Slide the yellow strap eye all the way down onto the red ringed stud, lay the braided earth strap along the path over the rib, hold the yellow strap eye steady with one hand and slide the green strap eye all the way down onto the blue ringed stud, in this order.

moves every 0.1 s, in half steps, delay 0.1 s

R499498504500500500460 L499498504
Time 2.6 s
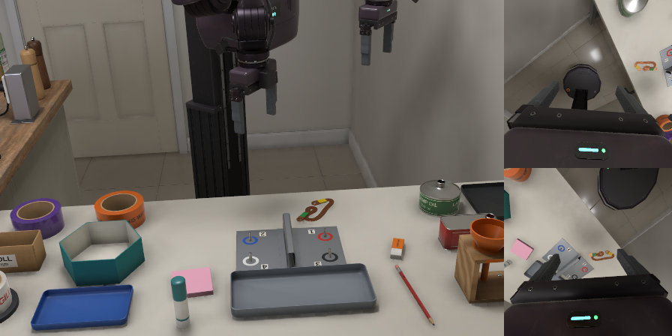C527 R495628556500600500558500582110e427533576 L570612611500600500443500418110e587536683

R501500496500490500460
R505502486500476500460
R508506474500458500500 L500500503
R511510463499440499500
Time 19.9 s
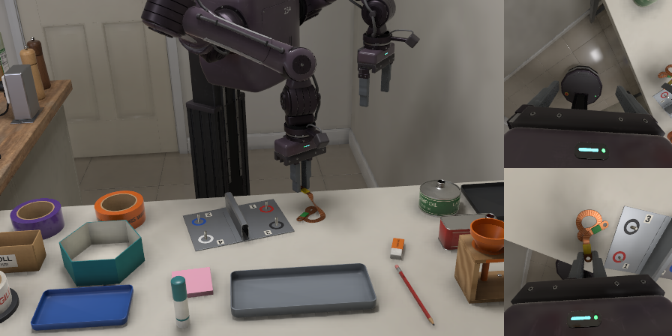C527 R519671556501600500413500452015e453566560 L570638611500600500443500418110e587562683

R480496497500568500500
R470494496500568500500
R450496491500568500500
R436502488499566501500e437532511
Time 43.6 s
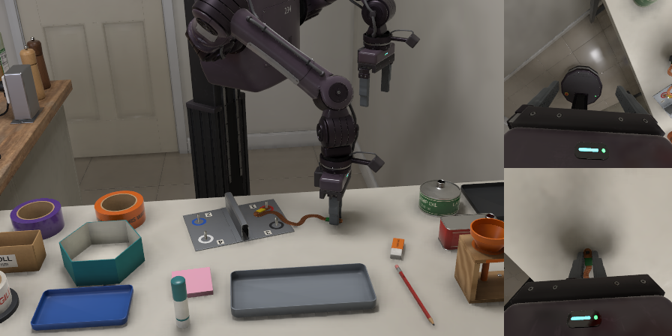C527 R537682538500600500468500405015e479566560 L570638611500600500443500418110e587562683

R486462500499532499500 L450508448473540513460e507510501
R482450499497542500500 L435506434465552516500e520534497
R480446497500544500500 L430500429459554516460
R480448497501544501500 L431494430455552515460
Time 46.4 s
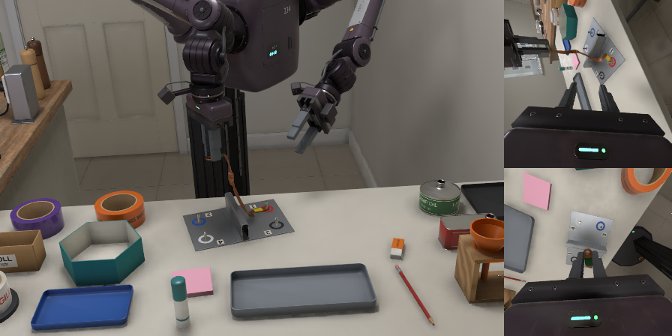C527 R470639535500600499449501586015e421550591 L516648565446550432540586532042e581570669

R439516499500528500500e476518513 L487530504463536452500e500530486
R443522501499526501500e476520507 L486530503461536451500e501532487
R463534506499518501500 L487530502461534451500e505540489
R487546510500508500500 L487530502463534452500e506540491
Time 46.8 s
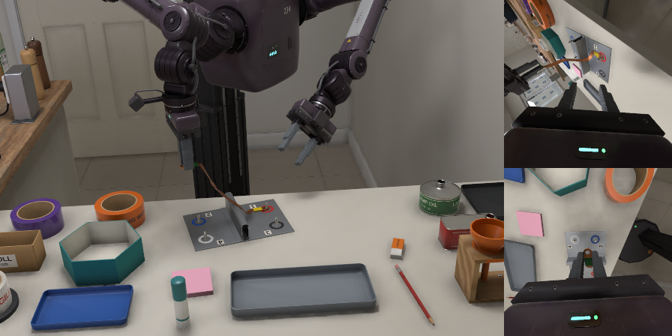C527 R457643535500600499468501595015e415553595 L513655565446550432573568493042e582577666

R504552513 L489532503463536452500e503540491
R513550513 L489530503463536452500e503542491
R514550514 L489528500460534452500e503540494
R514550514 L487530499463532455500e498544490
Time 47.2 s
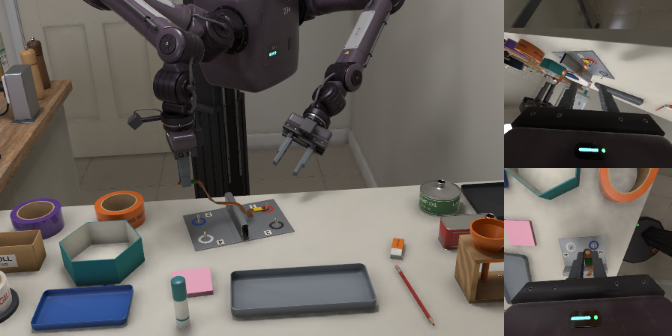C527 R456655537500600500472500596015e414557593 L510662565446550432584531456042e583585665

R514548514 L479528490477524469500e493546487
R513546515 L473522479488512486500e483546480
R509538514e501512484 L470524474494504494500e477550478
R507528513e505512483 L471522469e474552478
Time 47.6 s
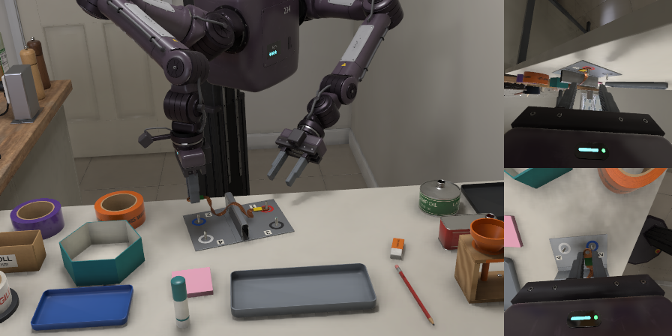C527 R460666539500600500472500596015e414561588 L506669562446550432578501438042e581595662

R507526513e504516482 L471520466e470554479
R507524513 L473520468e467550482
R506520508 L477516475e472540486
R504514507500502500500 L484510485e479528490
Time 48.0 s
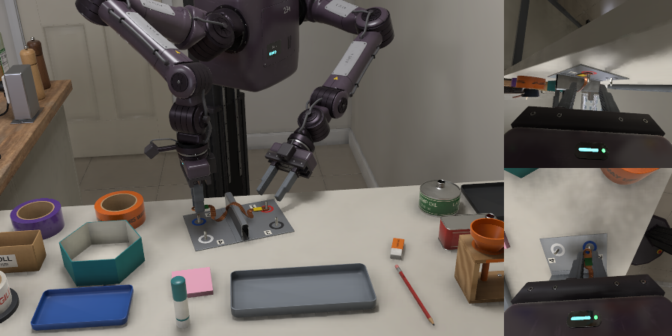C527 R461673541500600500472501596015e414564585 L499674554446550432578500438042e575606658

R503506506 L493504493
hold
hold
L499498504
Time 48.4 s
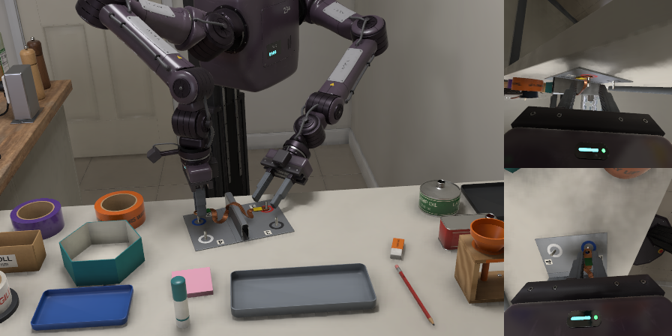C527 R462675542500600500473500596015e414565584 L497676551446550432578500438042e573610657

hold
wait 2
L499498504
hold
hold
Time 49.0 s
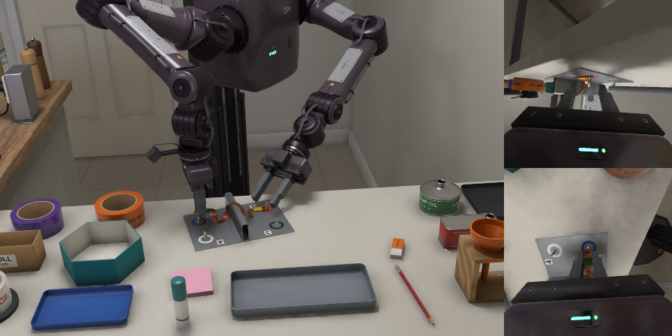C527 R462675542500600500473500596015e414565584 L497676551446550432578500438042e573610657

hold
L500500503
L501502501
L503506500503500500500
L501508501e494514500
L501508501e496522501
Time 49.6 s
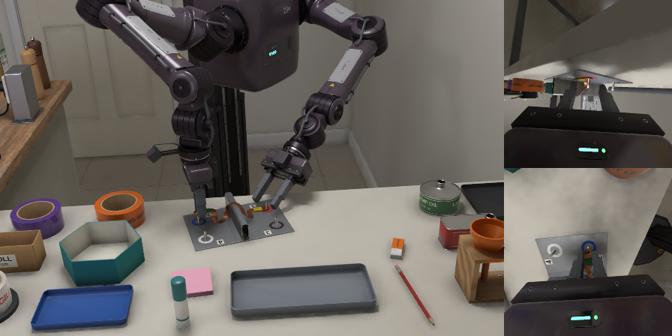C527 R462675542500600500473500596015e414565584 L497677551446550432578500438042e572610657

R499498504 L501506501e496520501
L500506503
L500508503
L499508501
